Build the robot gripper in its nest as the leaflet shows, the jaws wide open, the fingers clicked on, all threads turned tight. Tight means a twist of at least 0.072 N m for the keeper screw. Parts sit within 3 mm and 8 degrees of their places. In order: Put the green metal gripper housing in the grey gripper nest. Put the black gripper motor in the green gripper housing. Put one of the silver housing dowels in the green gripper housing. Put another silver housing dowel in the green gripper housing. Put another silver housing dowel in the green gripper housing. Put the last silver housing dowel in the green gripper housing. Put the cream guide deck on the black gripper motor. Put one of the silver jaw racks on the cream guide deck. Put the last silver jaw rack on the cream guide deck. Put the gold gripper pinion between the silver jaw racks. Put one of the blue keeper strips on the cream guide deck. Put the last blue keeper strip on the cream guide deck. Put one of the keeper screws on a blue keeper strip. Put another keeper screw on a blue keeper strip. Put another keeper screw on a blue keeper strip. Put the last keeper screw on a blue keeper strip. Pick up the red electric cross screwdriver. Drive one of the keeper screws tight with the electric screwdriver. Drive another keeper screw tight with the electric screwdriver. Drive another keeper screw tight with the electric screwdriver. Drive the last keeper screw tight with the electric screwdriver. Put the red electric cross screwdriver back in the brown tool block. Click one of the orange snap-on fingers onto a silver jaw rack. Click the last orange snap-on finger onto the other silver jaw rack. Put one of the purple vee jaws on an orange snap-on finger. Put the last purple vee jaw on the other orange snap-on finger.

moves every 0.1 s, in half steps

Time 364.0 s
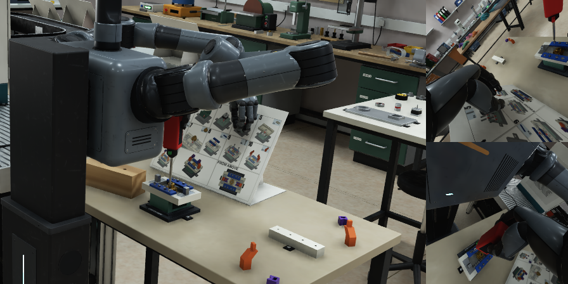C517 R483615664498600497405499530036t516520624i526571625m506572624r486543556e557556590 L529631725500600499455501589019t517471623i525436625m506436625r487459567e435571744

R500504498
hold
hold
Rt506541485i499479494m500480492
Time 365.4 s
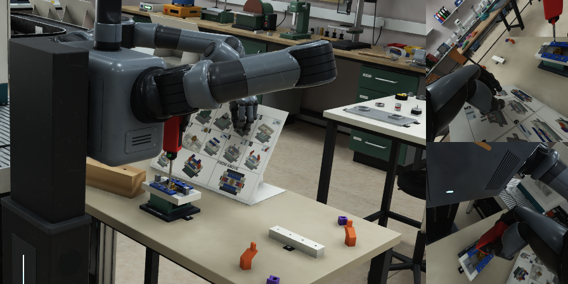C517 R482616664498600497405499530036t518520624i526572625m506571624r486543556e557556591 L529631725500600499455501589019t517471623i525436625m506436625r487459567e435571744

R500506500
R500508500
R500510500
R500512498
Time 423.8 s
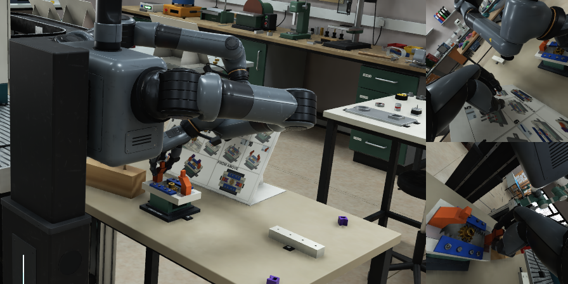C517 R473656684476595518413487453005t513532623i525561624m506545563r486543557e557590626 L529631725500600499455501589019t517471623i525436625m506436625r487459567e435570744

Rt500499500i500501500
Rt500498500i500501500
Rt500498500i500502500
Rt501494500i501506500m500500502r500499502
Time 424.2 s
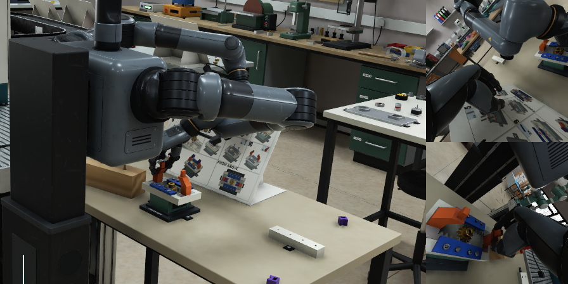C517 R473655685475595518413487453009t513529623i525563625m506545563r486543557e557589626 L529631725500600499455501589019t517471623i525436625m506436625r487459567e435570744

Rt502494500i501507500m500499506r500499505
Rt503495500m500500506r500499505
Rm500500506r500499505
R500500500m500500506r500499505
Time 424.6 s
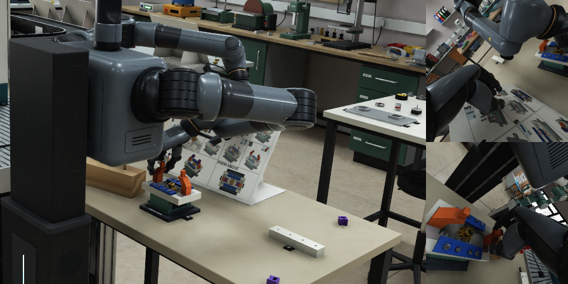C517 R473655685476595518413487453018t516523623i526570625m506545569r487542562e557589626 L529631725500600499455501589019t517471623i525436625m506436625r487459567e435570744

R500492500t501499501r500499504
R500482500m500499504r500499503
R500468500
R500454500m500500501e505470495
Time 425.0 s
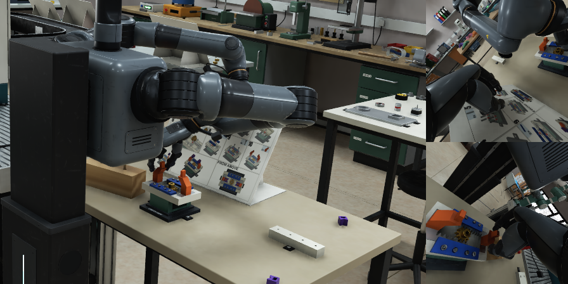C517 R474652685476595518413487453018t517522624i526570625m506544575r487540566e557587625 L529631725500600499455501589019t517471623i525436625m506436625r487459567e435570744

R500446498e504466497
R500448500
R500468500
hold
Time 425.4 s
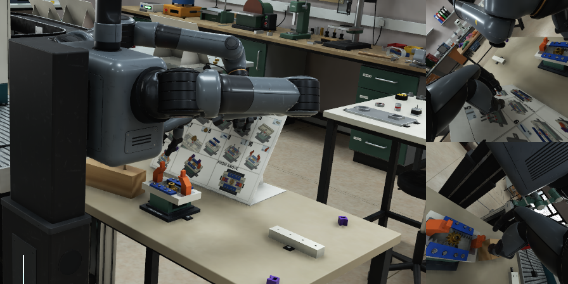C517 R474642685476595518413487453018t517522624i526570625m506544575r487540566e558582625 L529631725500600499455501589019t517471623i525436625m506436625r487459567e435570744

hold
hold
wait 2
Rt500496500i500505501m500500504
Rt500486501i502517502m500505522
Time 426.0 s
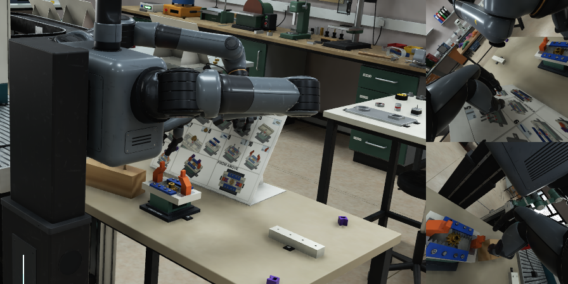C517 R474642685476595518413487453021t517521624i526573625m506544577r487540566e558582625 L529631725500600499455501589019t517471623i525436625m506436625r487459567e435570744

Rt500474500i502525501m500529543
Rt500471499i503530498m500552544
Rt500477497m500553527
Ri501511497m500539508
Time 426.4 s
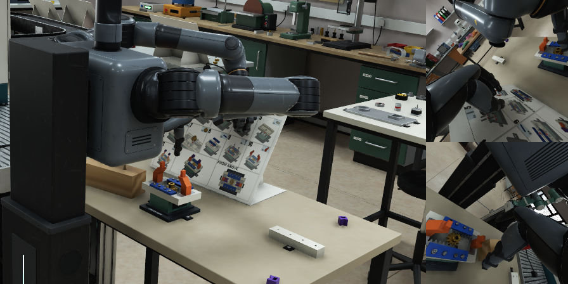C517 R474642685476595518413487453093t517490623i529604624m506594625r487540566e558582625 L529631725500600499455501589019t517471623i525436625m506436625r487459567e435570744

Rm500519500
hold
hold
hold
R503490495t500507502i500501500m500499500
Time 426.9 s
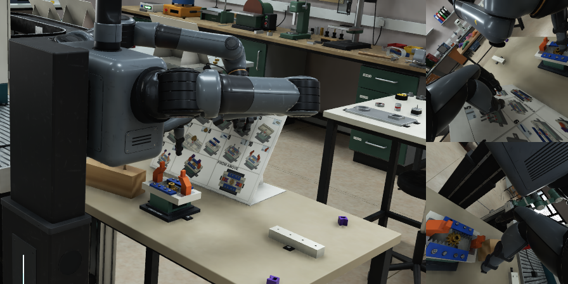C517 R474642685476595518413487453096t517487622i529602625m506607625r487540566e558582625 L529631725500600499455501589019t517471623i525436625m506436625r487459567e435570744

R508482486500498500500t500513502i500495500m500493500
R524482465498494498500t500517501i499490500m500488500
R539488444497490496500i499489500m500488500
R551496426497486494500t500509500i499490500m500488500
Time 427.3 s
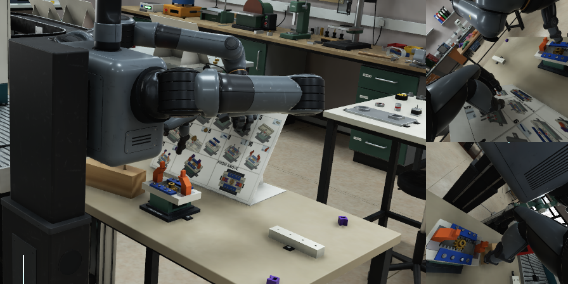C517 R478638678476596516414487450075t517504624i528593625m506596625r487540566e560579618 L529631725500600499455501589019t517471623i525436625m506436625r487459567e435570744

R558504416495484493500t500511500i499489500m500488500
R560510414495486493500i499489500m500488500
R560514416495486493500i499490500m500488500
R558518416495484493500t500504500m500489500
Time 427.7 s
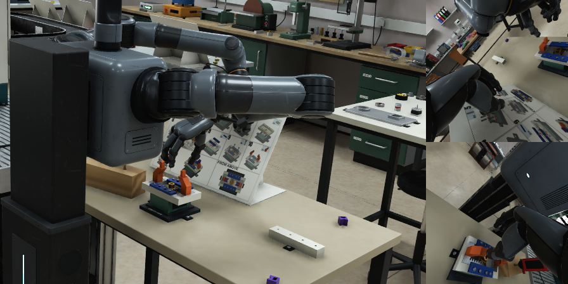C517 R491640660479597512420490441051t517514624i527580625m506582625r487540566e562575600 L529631725500600499455501589019t517471623i525436625m506436625r487459567e435570744

R558520416495484493500i500495500m500495500
R560520414495484493500t500503500i500496500m500496500e486478425
R560520414495484493500t500503500m500498500e482474426
R560520416497484492500t500504500
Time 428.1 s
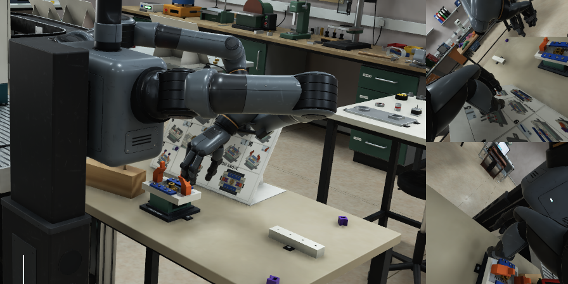C517 R504644642482598507427492433042t517517624i526575625m506575625r487540566e559571583 L529631725500600499455501589019t517471623i525436625m506436625r487459567e435570744

R558522416497486492500t500506499i500496499m500497499
R558522414495486493500t500501500i500499500m500499500
R560522414495484493500t500501500
R560524414497484492500t500499500i500502500
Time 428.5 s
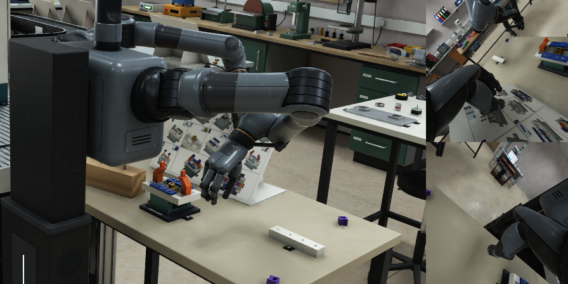C517 R515648626486599505433494426036t517520623i526573625m506573624r487540566e552567567 L529631725500600499455501589019t517471623i525436625m506436625r487459567e435570744

R560524416496484491500
R558524416496484491500
R558526414497486492500
R558528416497486492500
